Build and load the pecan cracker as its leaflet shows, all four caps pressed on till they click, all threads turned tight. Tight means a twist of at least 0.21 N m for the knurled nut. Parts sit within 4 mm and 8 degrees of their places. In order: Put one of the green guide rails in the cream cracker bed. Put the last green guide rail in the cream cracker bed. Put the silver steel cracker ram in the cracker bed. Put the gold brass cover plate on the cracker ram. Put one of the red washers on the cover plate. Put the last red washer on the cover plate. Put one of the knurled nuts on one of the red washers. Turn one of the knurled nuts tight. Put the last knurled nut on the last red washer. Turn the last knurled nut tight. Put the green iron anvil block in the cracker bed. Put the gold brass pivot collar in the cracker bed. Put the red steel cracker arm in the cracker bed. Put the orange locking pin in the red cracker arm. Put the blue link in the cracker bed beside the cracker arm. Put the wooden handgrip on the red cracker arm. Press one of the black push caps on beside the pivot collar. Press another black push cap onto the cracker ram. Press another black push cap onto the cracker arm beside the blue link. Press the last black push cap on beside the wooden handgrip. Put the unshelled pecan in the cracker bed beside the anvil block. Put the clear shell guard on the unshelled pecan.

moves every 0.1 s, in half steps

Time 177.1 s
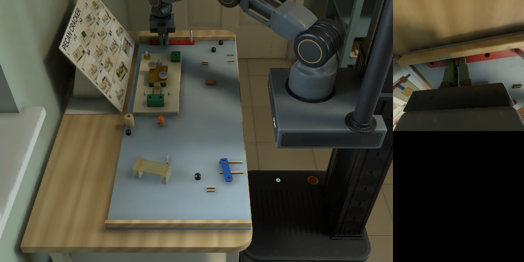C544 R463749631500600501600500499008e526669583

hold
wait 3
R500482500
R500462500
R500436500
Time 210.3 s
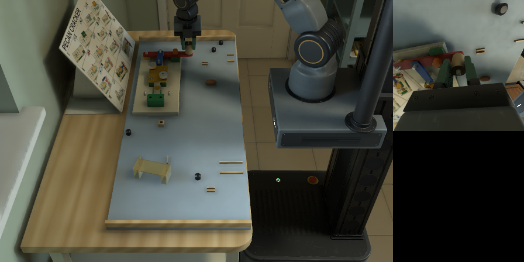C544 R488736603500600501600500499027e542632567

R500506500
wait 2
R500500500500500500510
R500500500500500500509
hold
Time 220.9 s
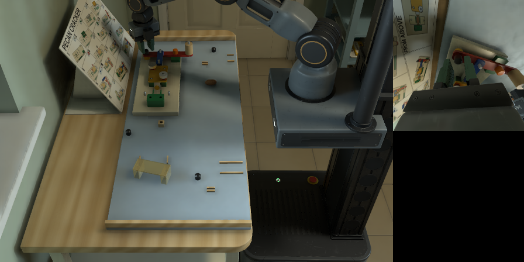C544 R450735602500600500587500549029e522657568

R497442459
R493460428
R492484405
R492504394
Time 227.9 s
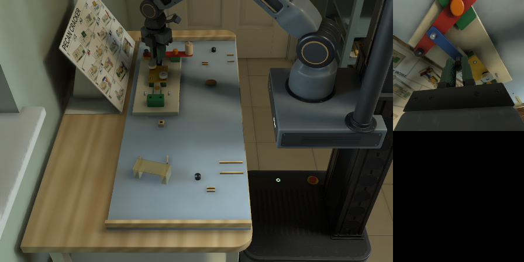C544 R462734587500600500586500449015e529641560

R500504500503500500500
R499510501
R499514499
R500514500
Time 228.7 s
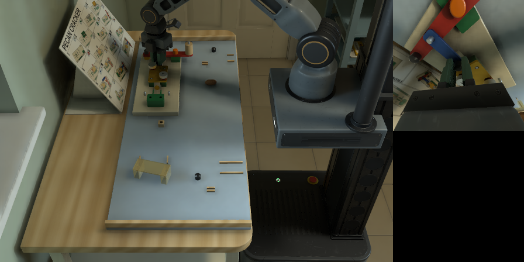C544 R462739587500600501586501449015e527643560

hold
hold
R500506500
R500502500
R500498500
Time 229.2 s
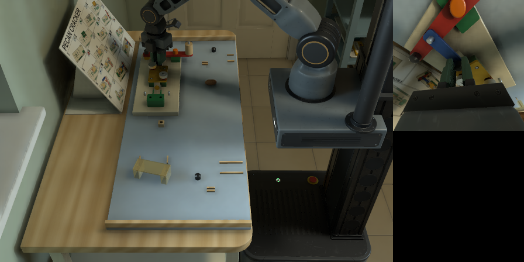C544 R462739587500600501586500449015e527643560

R500494500
hold
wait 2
R500494500500500500510
hold
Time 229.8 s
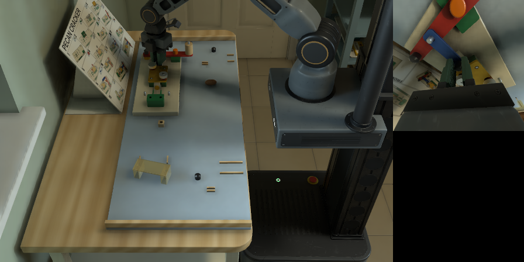C544 R462739587501600501586500449015e528643560

hold
hold
hold
hold
hold
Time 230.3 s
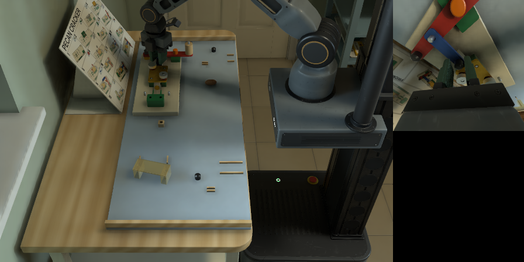C544 R462738587500600501586500449025e528643560

hold
R500478500500500500505
R501454496
R508438474
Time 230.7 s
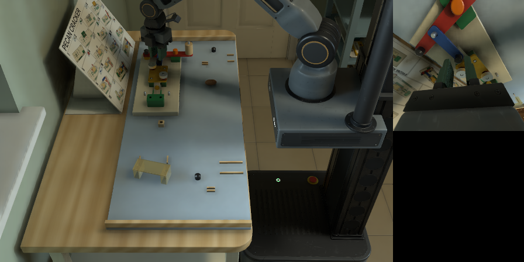C544 R462732586500600501586500449028e529641560

R515442446
R522466417
R530492400
R531510393
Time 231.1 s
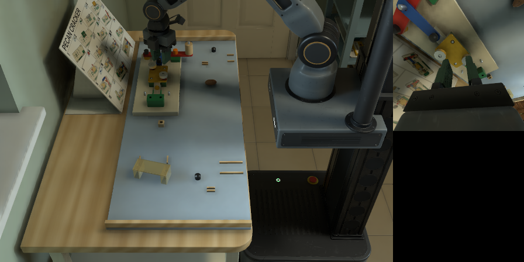C544 R467726568500600501586500449030e535632551

R533514391
R531516390
R531514390
R531514390
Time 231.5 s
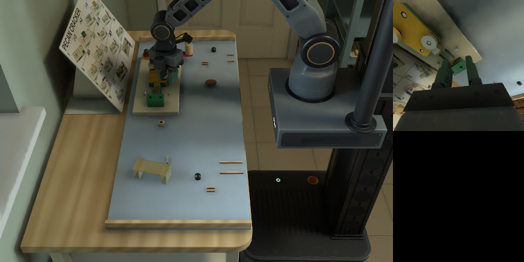C544 R473730545500600501586500449030e539627541

R533516391
R533516391
R531516393
R530516391
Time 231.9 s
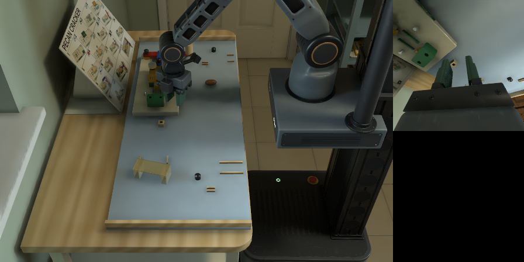C544 R480733522500600501586501449030e541626532

R531516390
R531516390
R530514391
R530514391
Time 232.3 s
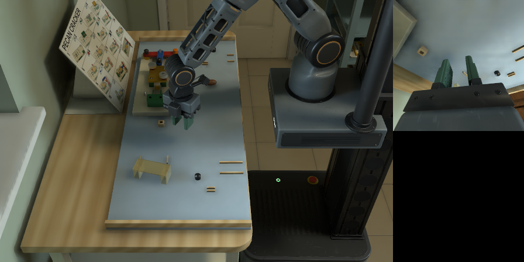C544 R486736499500600501586500449030e542627521

R531516390
R531516390
R530516391497500500500
R527516397
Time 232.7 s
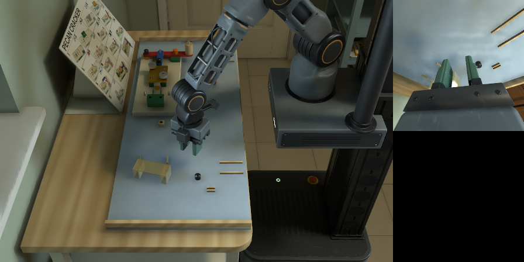C544 R493739476500600500586500449030e543630510

R526520407
R520524429
R514524450
R506514476
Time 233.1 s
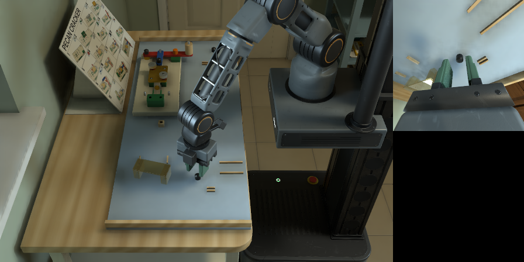C544 R497744462500600500586500449030e543635501

R501506493
R499500499
hold
hold
hold
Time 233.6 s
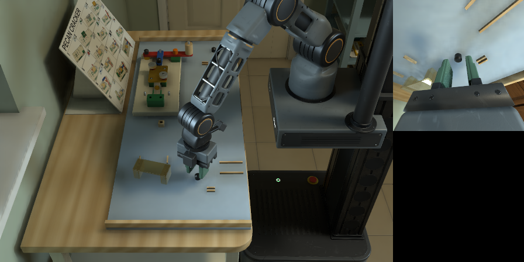C544 R497744462500600500586500449030e543636501

R499508501
R499516501
R500524500
R500524500
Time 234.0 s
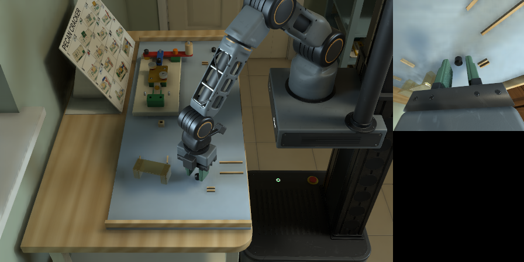C544 R497748462500600500586500449030e542637500

R500520500
R500516500
hold
hold
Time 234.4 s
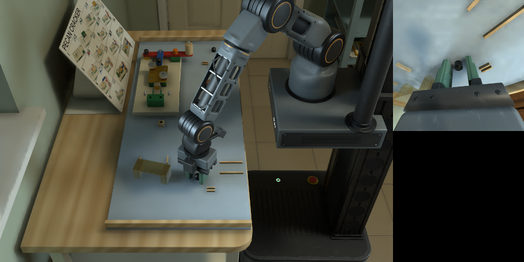C544 R497751462500600500586500449030e541639499

hold
R500500500500500500469
hold
hold
hold
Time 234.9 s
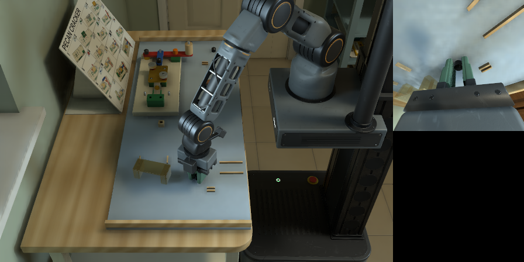C544 R497751462500600500586500449016e541639499

hold
hold
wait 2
R497478506
R495458514
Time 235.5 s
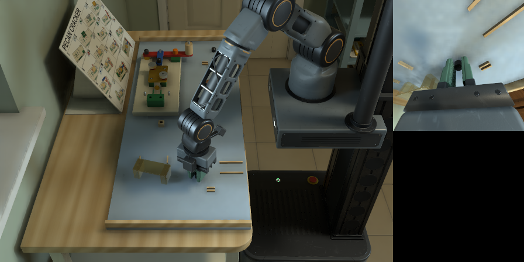C544 R496748462500600500586500449016e541638499

R489452544
R483462574
R475470597
R474478604
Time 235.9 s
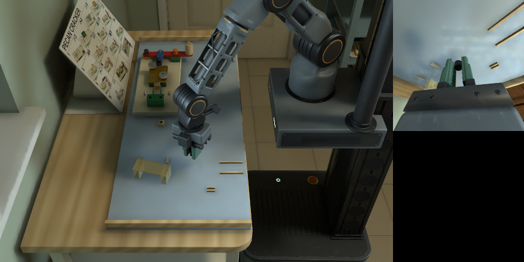C544 R492740479500600499586500449016e543631509

R473484606
R471486607
R473484609
R473484609
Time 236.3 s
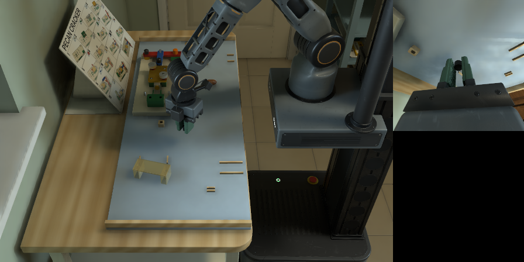C544 R487737501500600499586500449016e542627520

R473484609
R473486609
R473486609
R471484607
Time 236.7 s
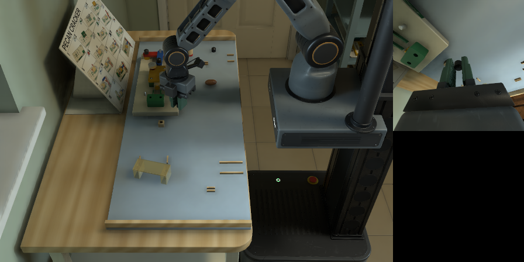C544 R481734524500600499586500449016e542625530

R473484606
R473484609
R473486609
R471486607
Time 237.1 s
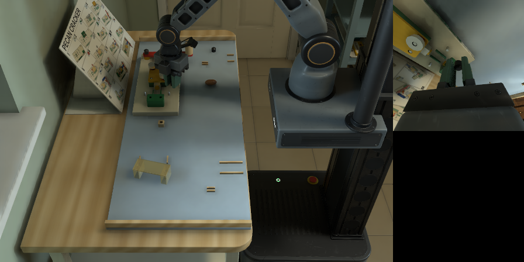C544 R476731547500600499586500449016e541626540

R473484606
R473484609
R473486609
R473486609
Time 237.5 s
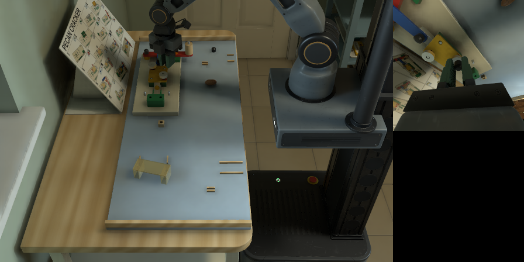C544 R470727569500600500586500449016e538629550

R473484606
R471486607
R473492609
R474500604
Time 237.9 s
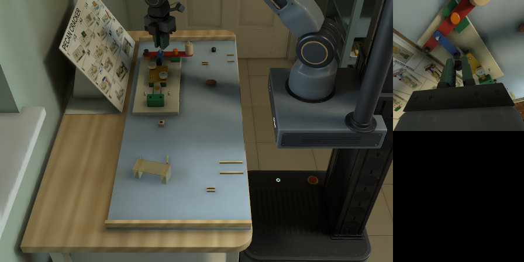C544 R465725592500600500586500449016e534636560

R479518587
R484538564
R490548534
R496542513
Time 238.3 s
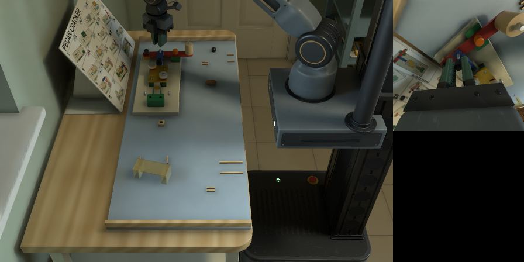C544 R462732604501600500586499449016e529645568

R500524500
hold
hold
hold
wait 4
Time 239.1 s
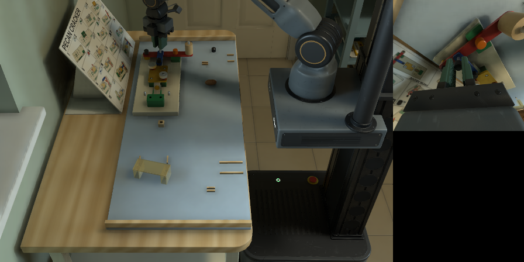C544 R462734604500600500586500449016e529646568

hold
R499506499
R498510496
R498514496
R499514499
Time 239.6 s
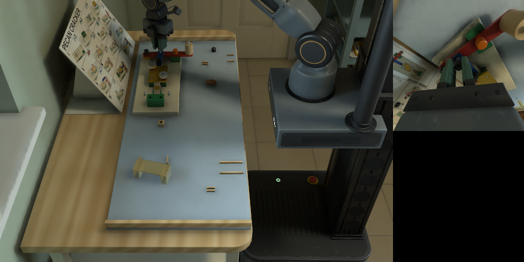C544 R462736603500600500586500449016e528647568

R500516500
R500518500
R500516500
R500512500
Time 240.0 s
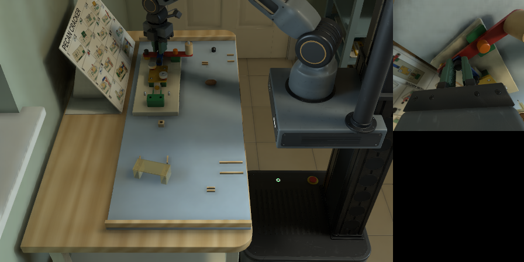C544 R462739603500600500586500449016e527649568

R500512500
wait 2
R500506500
R500502500
R500498500
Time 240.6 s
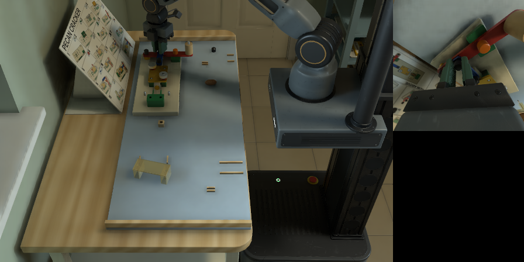C544 R462739603500600500586500449016e527648568

R500494500
hold
hold
hold
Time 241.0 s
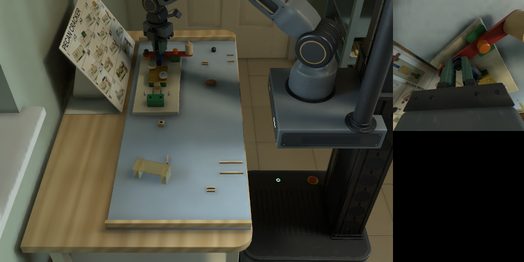C544 R462738603500600500586500449016e527648568

R500496500500498500510
R500496500500498500509
hold
hold
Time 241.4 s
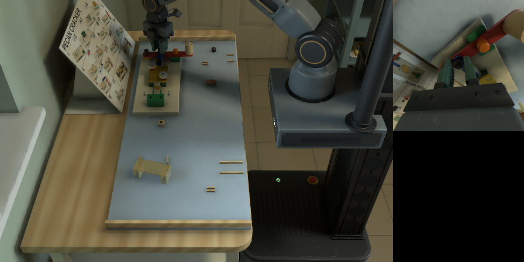C544 R462738603500600500586500449025e528648568

hold
hold
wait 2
R500482500500500500506
R501460501
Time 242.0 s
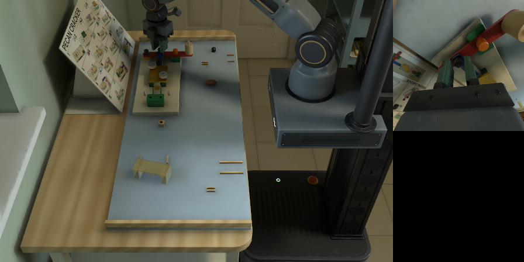C544 R462736603500600500586500449025e528647568

R507440510
R516436523500498500500
R537458545500492500500
R559490563500490500500
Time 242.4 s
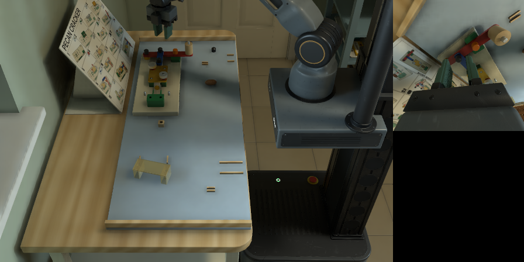C544 R468725610500600500588500453031e533642569

R573518568500488500500
R580530558500486500500
R585536544501486499500
R592538533501486499500
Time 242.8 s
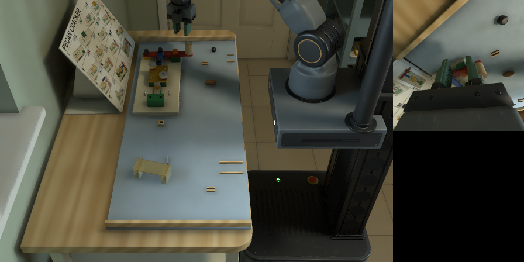C544 R485732621500600501592500461031e540639574

R597536519500486500500
R596536505499488499500
R589534493500488500500
R577536487500490500500
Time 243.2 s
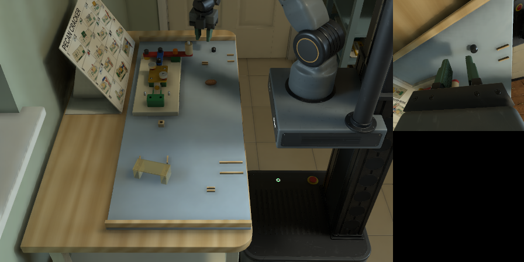C544 R504740622499600500595501470031e547634576

R559532487500492500500
R539528490
R520516494
R507506498
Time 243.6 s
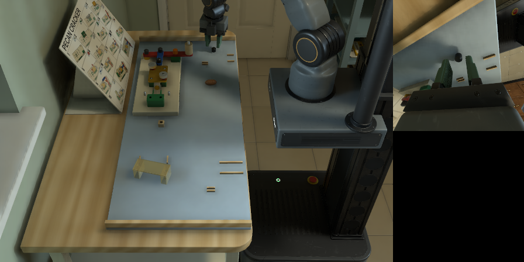C544 R511744620499600500596501473031e550633577

hold
R500500500
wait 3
R500508500
R500518500500500497500
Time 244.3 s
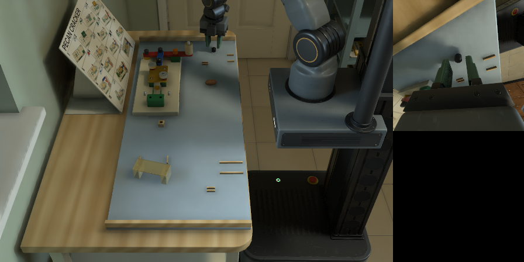C544 R511745620500600500596500472031e550633577

R500524500
R500524500
R501522501
R501516501
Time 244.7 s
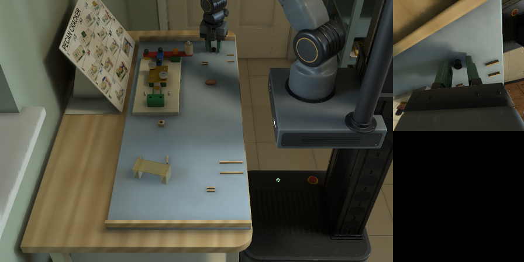C544 R511750620501600500596499472031e548636579

R500508500
hold
hold
R500500500500500500469
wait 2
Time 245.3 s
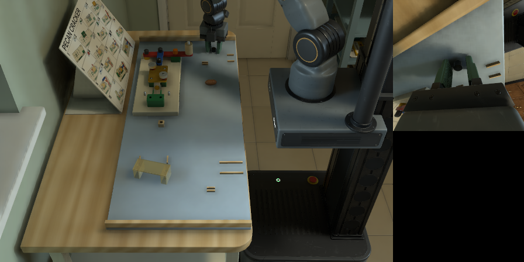C544 R511751620501600500596499472031e547636580

hold
hold
hold
hold
hold
